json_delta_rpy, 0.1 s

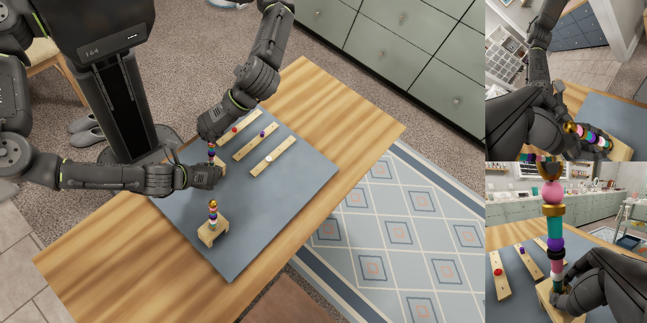R 507 52 86, -42 49 -76, 75 66 1, 8, tips 17 23 104, 14 50 105, 5 38 52, -8 36 47, -18 35 43. L 501 56 232, 0 0 -100, 28 96 0, 9, tips 13 -25 104, 14 -55 106, 5 -37 54, -8 -34 49, -18 -34 44. Base. Camera 873 -192 892, -36 35 -87, 61 79 7

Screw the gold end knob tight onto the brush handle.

{"right": {"grip": 0.00}, "left": {"position": {"x": 0.6, "y": -0.7, "z": 0.2}, "rotation": {"roll": -0.2, "pitch": -0.3, "yaw": 10.6}, "grip": 0.16, "thumb": {"thumb_x": -1.2, "thumb_y": 2.8, "thumb_z": 0.0}, "index": {"index_x": -0.8, "index_y": -2.4, "index_z": 0.0}}}
